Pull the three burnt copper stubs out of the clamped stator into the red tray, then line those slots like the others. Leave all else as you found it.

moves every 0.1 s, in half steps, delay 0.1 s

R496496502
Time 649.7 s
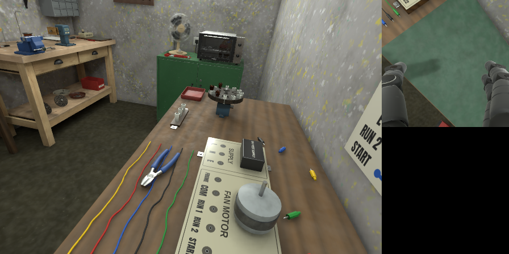C530 R460540204541591504551480416152t500408677i515590678m485590678e380360194

B501502500
B503507500
B506513500
B509520500
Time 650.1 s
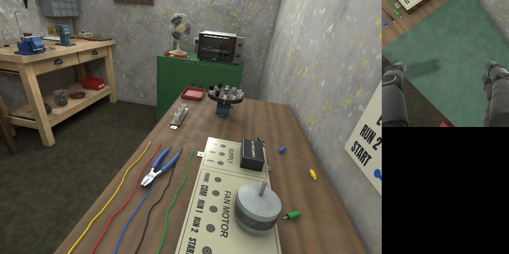C530 R460541205541591504551481416152t500408677i515590678m485590678e380360196

B511527500
R498496504 B514534500
B517540501
B520546501
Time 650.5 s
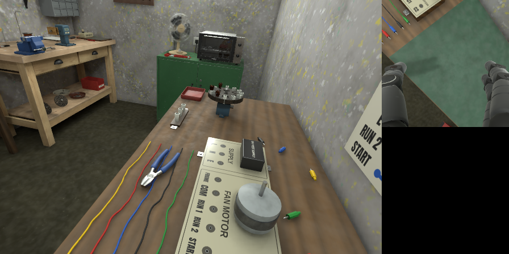C530 R461540219541591504551481416152t500408677i515590678m485590678e380360208

B522551500
B524555500
B525559501
B527563501
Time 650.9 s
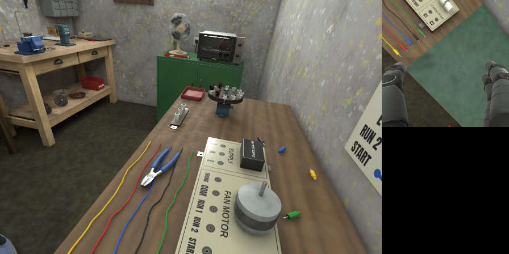C530 R462541243541591504552481417152t500408677i515590678m485590678e381360230

B528566500
B529568500
B530569501
B530569501
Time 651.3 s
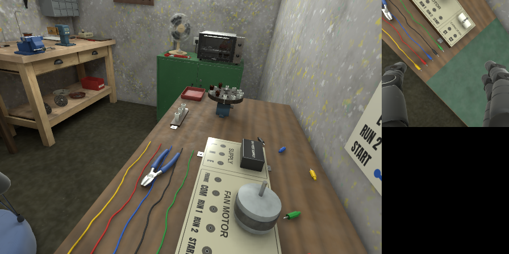C530 R463540273541591504552481417152t500408677i515590678m485590678e382360260

B529568501
B529568501
B529566501
B527563500
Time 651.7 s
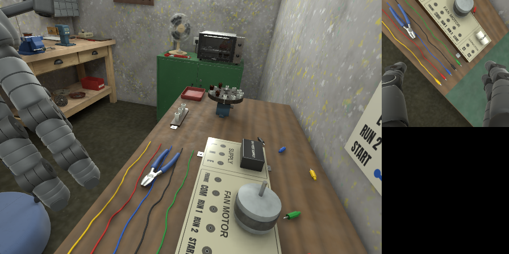C530 R464541305541591504552481417152t500408677i515590678m485590678e384361291

B526560500
B524557501
B522552501
B520547500
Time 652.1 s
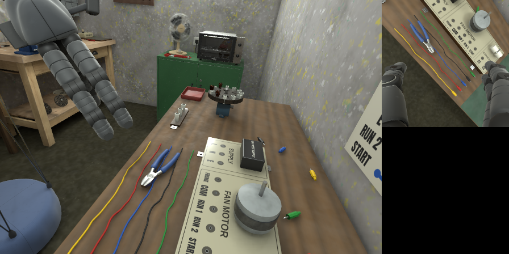C530 R465541332541591504552481417152t500408677i515590678m485590678e385361319

B518542500
B515536501
B513529501
B510522500
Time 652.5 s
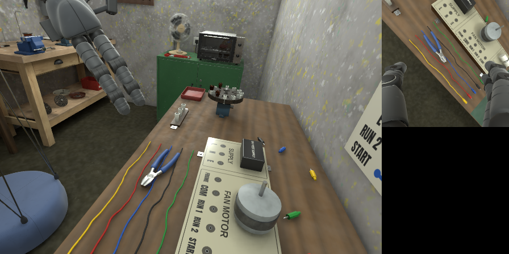C530 R466540351541591504552480417152t500408677i515590678m485590678e385361338

B507515500
B503508500
hold
hold
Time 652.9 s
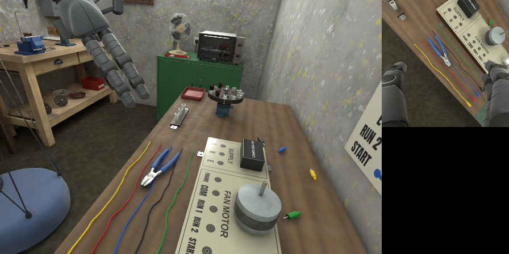C530 R466541356541591504552480417152t500408677i515590678m485590678e386361346

hold
hold
hold
R498496502508510498500t500508500i500492500m500492500e483524451
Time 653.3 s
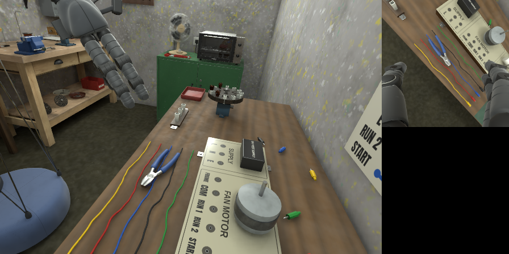C530 R466541356541591504552481417152t500408677i515590678m485590678e386361346

R496496500520524499500t500512500i500488500m500488500e459542406
R496496498536542500500t500511500i500489500m500489500
R496496498550558501500t500509499i500490499m500490499
R500498502562570503500t500507499i500489499m500489499
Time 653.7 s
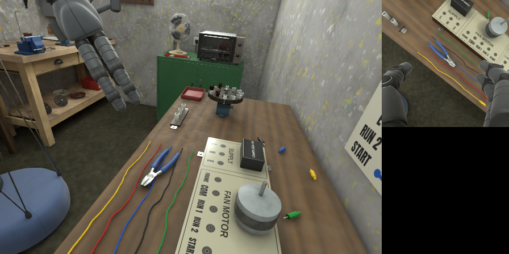C530 R466540356543590512532497405135t500420677i515578679m485578679e378366332

R502498506568574508500t500506500i500489500m500489500
R502498508569574514500t500506500i500488500m500488500
R501498510569572518500t500507500i500488500m500488500e443584413
R503496512569570522500t500508500i500488500m500488500
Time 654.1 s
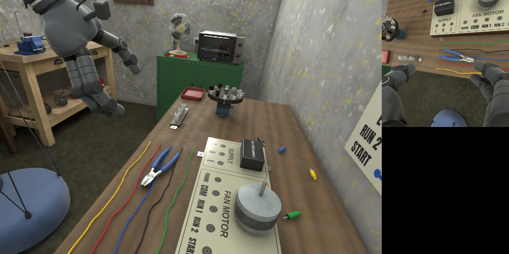C530 R467541357548583529479544413112t500429677i515563678m485563678e363381309

R505496512567568526500t500508500i500488500m500488500
R507498516566564532500t500509500i500488500m500488500
R509498521566562534500t500509500i500488500m500488500
R511498523564560538500t500510500i500488500m500488500
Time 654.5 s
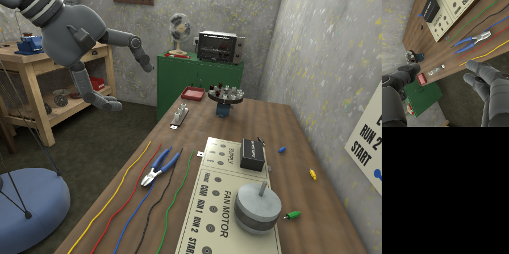C530 R468541360551574544435566463087t500439677i515549678m485549678e353395296

R513496527562556541500t500510500i500488500m500488500
R516496531560554543500t500510500i500489500m500489500
R518496535558554545500t500512500i500495500m500495500
R520498539557552549500t500512500i500496500m500496500
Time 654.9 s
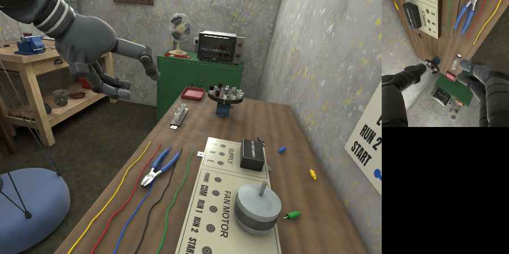C530 R472541366550567554414546522062t500451677i515535678m485535678e349409289

R524496543555550551500t500512500
R527496550553548553500t500502499i500496499m500496499
R529494558551548555500t500510498i500490498m500490498
R533496562549546557500t500503500i500498500m500498500
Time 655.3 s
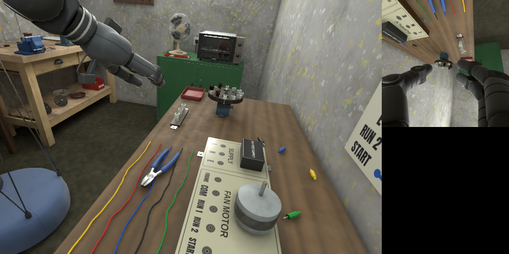C530 R478541376548562562422497563047t500462676i515532678m485532678e349424287

R534496568547544559500t500512498i500494499m500494499
R540496574545544559500t500499501i500505501m500505501
R544496581543544560500t500498501
R547498587541542560500
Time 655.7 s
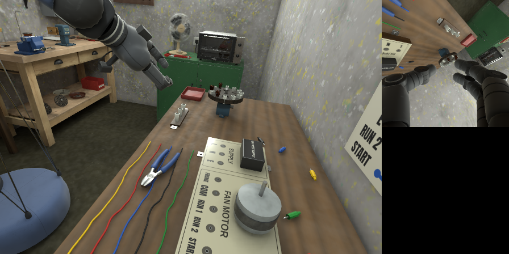C530 R486541390544558568458446573037t500469676i515529677m485529677e353446287

R549498593537540558500
R553498597533538558500
R555500601531536558500
R558502607531534556500
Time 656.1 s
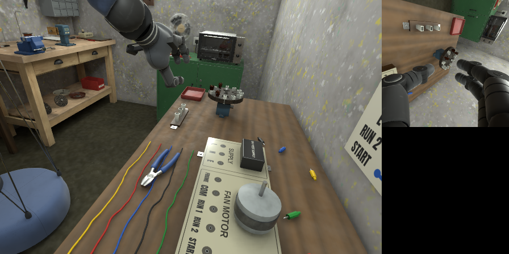C530 R498541409540557572508420559043t500466677i515532678m485532678e363474297

R560506611529536556500
R562510614527536558500
R562512618525534557500
R560516613523534557500
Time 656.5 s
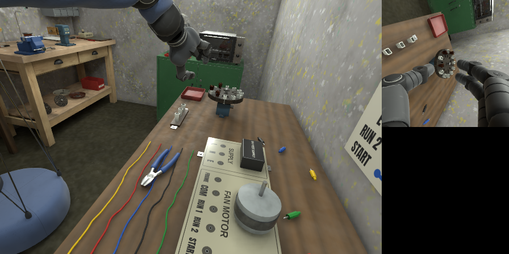C530 R511544432535556575554423534043t500466677i515532678m485532678e380496318

R558520607521532555500
R551524595517528549500
R542526580512524541500
R533526562508520531500
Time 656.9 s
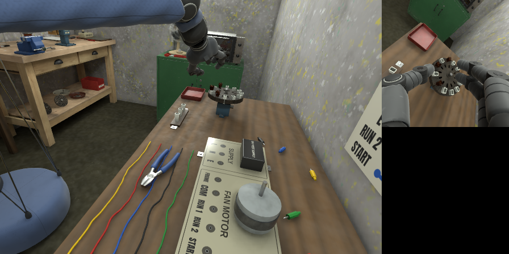C530 R524549454529557577584446508043t500466677i515532678m485532678e396506344

R523524547507514522500
R514520531503508514500
R507512520502506508500
R503504510
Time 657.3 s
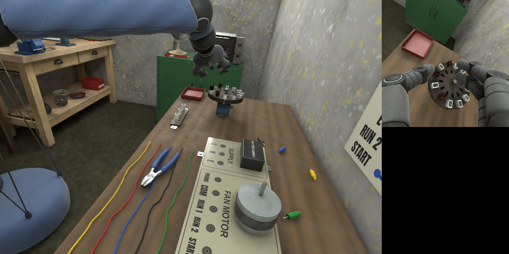C530 R529555463527558577592460499043t500466677i515532678m485532678e403509358

hold
hold
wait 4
R494494502
hold
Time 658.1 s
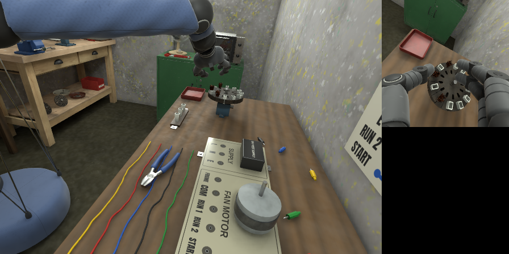C530 R529556463527558577592460497043t500466677i515532678m485532678e404509359

hold
hold
R497510512t500505500i500495500m500495500
R499524522
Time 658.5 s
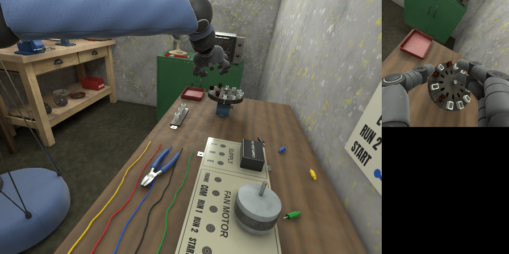C530 R529555463527558577592460497043t500466677i515532678m485532678e403509359

R499536526t500505500
R499538520t500505500i500495500m500495500
R497540516t500505500
R495538512t500505500i500495500m500495500
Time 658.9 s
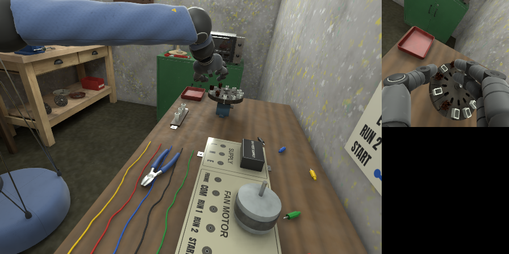C530 R529564468527558577592460498030t500473677i515526678m485526678e404512363

R496532506t500505500i500495500m500495500
R498526502t500505500i500495500m500495500
R498518502t500505500i500495500m500495500
R496510502t500505500i500495500m500495500
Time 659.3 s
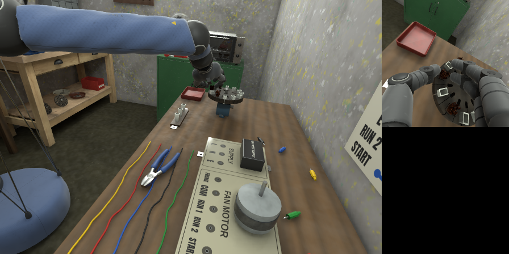C530 R529571469527558577592460497019t500479677i515520678m485521678e403515366

R496502502t500505500i500495500m500501500
R496498502t500505500i500495500m500501500
Rt500505500i500495500
R498496502500498500500t500499500i500495500
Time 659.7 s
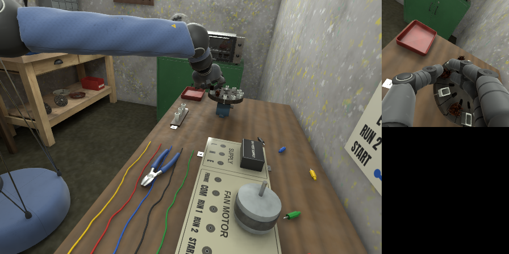C530 R529572469527558577592460497010t500485677i515514678m485521678e403515366

R498496502i500495500
Ri500495500
Rt500504498i500499499m500497499
Rt500511496i500495497m500492497
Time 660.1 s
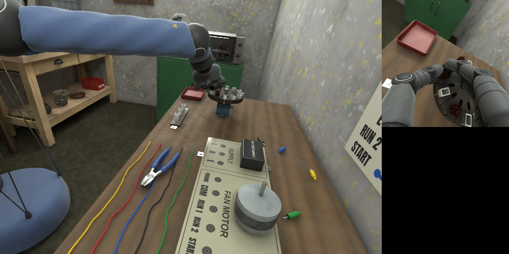C530 R529572469526558577592460498008t500484677i515509678m485521678e404515367

Rt500517493i500491495m500487495
Rt500518492i500489495m500485495
Rt500518491i500491496m500484494
Rm500483493
R498490500t500518491m500482493
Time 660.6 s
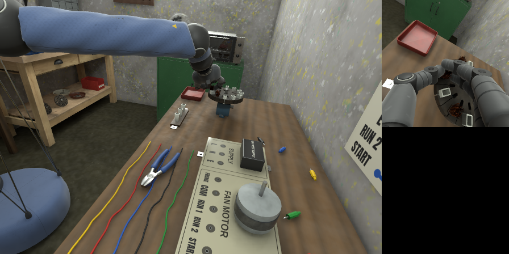C530 R529572469526558577592460498000t500488675i515500674m485520678e403515367

R498486500i500495498
R498478500
R498466500
R496456500
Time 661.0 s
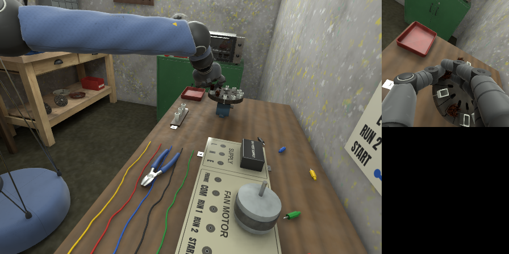C530 R529570469527558577592460498000t500489675i515500674m485520678e403515366

R496448506500502500500e510482493
R491442526500508500500
R485448551500514500500
R478466581500518500500
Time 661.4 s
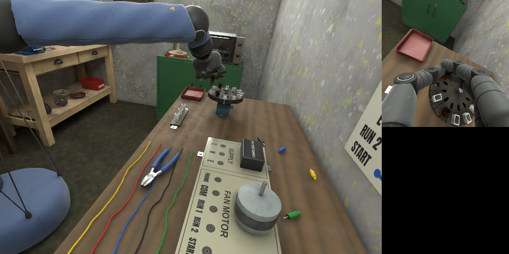C530 R529560473530558576592460495000t500489675i515500674m485520678e404513363

R473484599500522500500
R470496607500524500500
R470498609500524500500
R472500607500524500500
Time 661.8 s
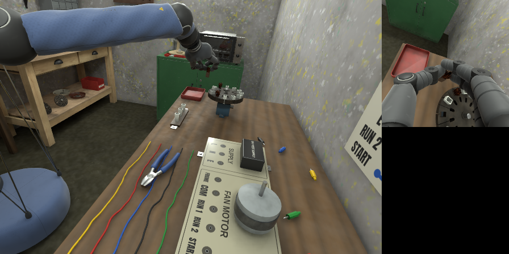C530 R524557493541559570590461481000t500489675i515500674m485520678e401520369

R472502605500524498500e491538562
R473522599500524498500e487540561
R475544587500524498500e481546563
R480566565500522500500e473548553
